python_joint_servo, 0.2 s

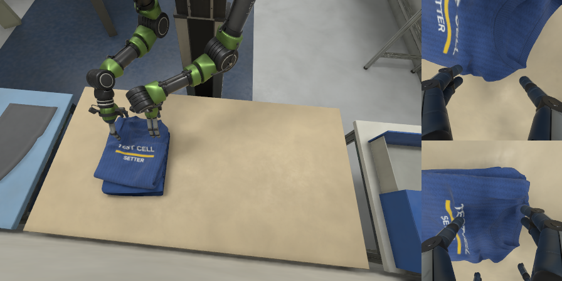R joints 22 -18 113 21 -58 147, 408 -311 139, 4 0 -100, -99 -10 -4, 100, tips 0 -59 146, 12 57 147, -12 60 147. L joints -48 17 78 26 -109 62, 382 -148 143, 19 3 -98, -97 -16 -19, 100, tips 0 59 145, 12 -58 147, -12 -59 147. Torso joints 793. Base. Camera 771 141 942, -39 -4 -92, -12 99 1
right.servo_j([0.375, -0.310, 1.973, 0.374, -1.016, 2.570])
right.gripper.move(0.100)
right.move_thumb(0.000, -0.059, 0.146)
right.move_index(0.012, 0.057, 0.147)
right.move_middle(-0.012, 0.060, 0.147)
left.servo_j([-0.837, 0.291, 1.358, 0.445, -1.901, 1.090])
left.gripper.move(0.100)
left.move_thumb(0.000, 0.059, 0.145)
left.move_index(0.012, -0.058, 0.147)
left.move_middle(-0.012, -0.059, 0.147)
torso.move(0.793)
base.move(0.000, 0.000, 0.000)

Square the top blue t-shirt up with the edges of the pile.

right.servo_j([0.369, -0.266, 1.992, 0.360, -1.075, 2.600])
right.gripper.move(0.094)
right.move_thumb(0.000, -0.055, 0.145)
right.move_index(0.012, 0.054, 0.147)
right.move_middle(-0.012, 0.055, 0.147)
left.servo_j([-0.833, 0.306, 1.393, 0.403, -1.919, 1.109])
left.gripper.move(0.092)
left.move_thumb(0.000, 0.054, 0.145)
left.move_index(0.012, -0.053, 0.147)
left.move_middle(-0.012, -0.055, 0.147)
